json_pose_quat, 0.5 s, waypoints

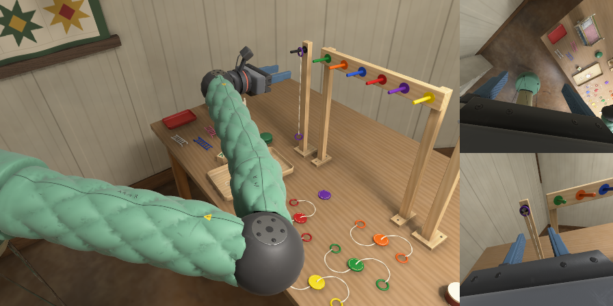R 744 -659 367, 78 -62 -12, -62 -78 0, 46. L 805 -3 606, 0 0 -100, 0 -100 0, 110. Camera -134 -871 781, 72 33 -61, 34 -93 -10
{"right": {"position": [0.744, -0.659, 0.367], "rotation": [0.219, 0.706, -0.245, 0.628], "gripper": 0.046}, "left": {"position": [0.805, -0.003, 0.606], "rotation": [0.001, -1.000, 0.000, 0.001], "gripper": 0.110}}

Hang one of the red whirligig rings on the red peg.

{"right": {"position": [0.674, -0.693, 0.292], "rotation": [0.171, 0.807, -0.284, 0.489]}, "left": {"position": [0.806, -0.002, 0.605]}}
